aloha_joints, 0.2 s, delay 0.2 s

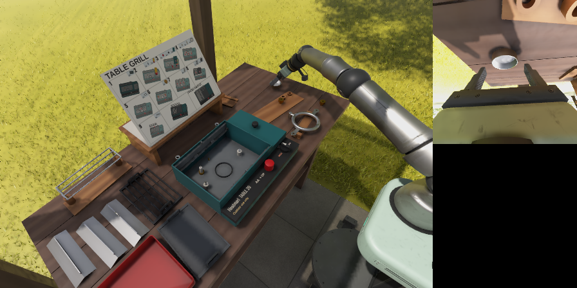R joints 20 74 -37 40 68 51 122, 784 -373 44, 57 0 -82, -1 100 0, 85. Torso joints 469. Base. Camera 258 635 775, 48 -46 -75, -74 -67 -7
[0.341, 1.285, -0.649, 0.701, 1.180, 0.895, 2.121, 0.77, 0.469, 0.000, 0.000, 0.000]

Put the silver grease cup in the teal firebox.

[0.341, 1.310, -0.634, 0.706, 1.188, 0.863, 2.111, 0.77, 0.469, 0.000, 0.000, 0.000]
